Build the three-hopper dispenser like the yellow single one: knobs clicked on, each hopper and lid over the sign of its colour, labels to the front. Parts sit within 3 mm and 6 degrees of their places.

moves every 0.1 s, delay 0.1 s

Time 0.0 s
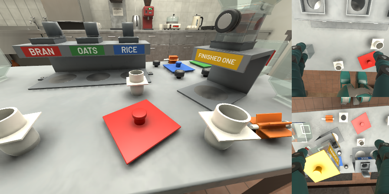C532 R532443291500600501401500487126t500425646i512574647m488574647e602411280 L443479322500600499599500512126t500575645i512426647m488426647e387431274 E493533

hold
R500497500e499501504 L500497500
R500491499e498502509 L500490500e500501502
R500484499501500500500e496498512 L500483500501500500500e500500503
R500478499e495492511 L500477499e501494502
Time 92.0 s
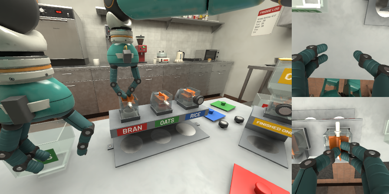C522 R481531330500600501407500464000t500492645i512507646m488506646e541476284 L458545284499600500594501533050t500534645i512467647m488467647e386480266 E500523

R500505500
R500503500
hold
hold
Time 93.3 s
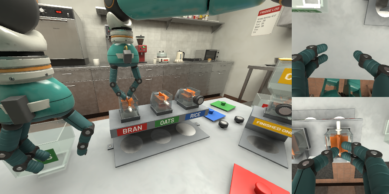C522 R481529330500600501407500464004t500489645i512510646m488509647e542476284 L458545284499600500594501533050t500534645i512467647m488467647e386480266 E500523

R500484500t500487501i500513500m500513500
Rt500479500i500521500m500520500
R500500500t500482500i500518500m500518500
Rt500489500i500512500
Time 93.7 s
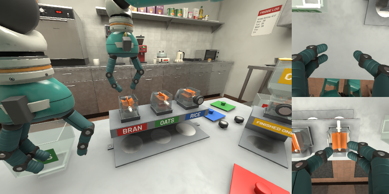C522 R482524330500600501407500464035t500473645i512525646m488525647e541473284 L458545284499600500594501533050t500534645i512467647m488467647e386480266 E500523

hold
hold
hold
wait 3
B500498502
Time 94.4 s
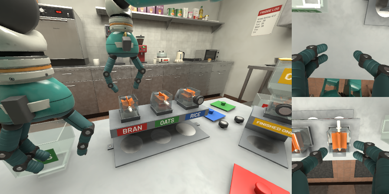C522 R481524330500600501407500464050t500466645i512533646m488533647e541473284 L458545284499600500594501533050t500534645i512467647m488467647e386480266 E500523

B500495505
B500491508
B500488510
B500486512
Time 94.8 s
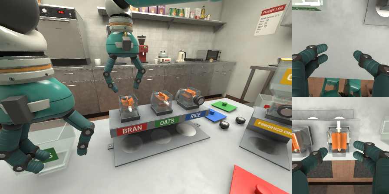C522 R481524330500600501407500464050t500466645i512533646m488533647e541473284 L458545284499600500594501533050t500534645i512467647m488467647e386480266 E500523

B501483514
B501480516
B500478519
B500476521
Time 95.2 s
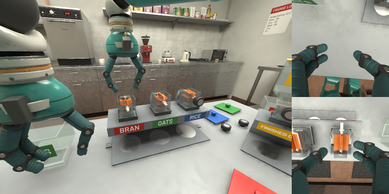C522 R481524330500600501407500464050t500466645i512533646m488533647e541473283 L458545284499600500594501533050t500534645i512467647m488467647e386480266 E500523

B501474523
B501471525
B501469526
B501468528
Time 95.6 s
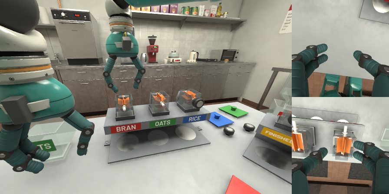C522 R481524330500600501407500464050t500466645i512533646m488533647e541472283 L458545284499600500594500533050t500534645i512467647m488467647e385480267 E500523

B501466529
B501465530
B502464531
B502463533
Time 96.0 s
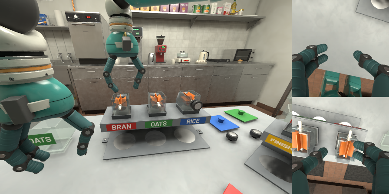C522 R481524330500600501407500464050t500466645i512533646m488533647e540473283 L458545284499600500594501533050t500534645i512467647m488467647e385480267 E500523

B501462533
B501461533
B502460534
B502461534
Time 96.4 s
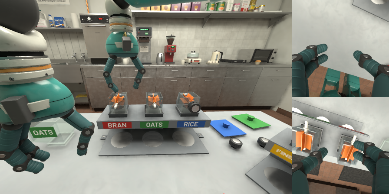C522 R481524330500600501407500464050t500466645i512533646m488533647e540473283 L458545284499600501594500533050t500534645i512467647m488467647e385480267 E500523

B501461533
B501461533
B501462533
B502463533
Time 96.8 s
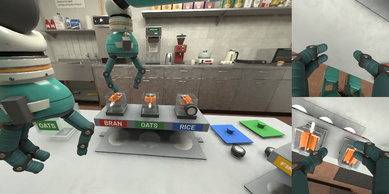C522 R481524330500600501407500464050t500466645i512533646m488533647e540473283 L458545284499600500594501533050t500534645i512467647m488467647e385480267 E500523

B502463532
B501464531
B501466529
B501468527
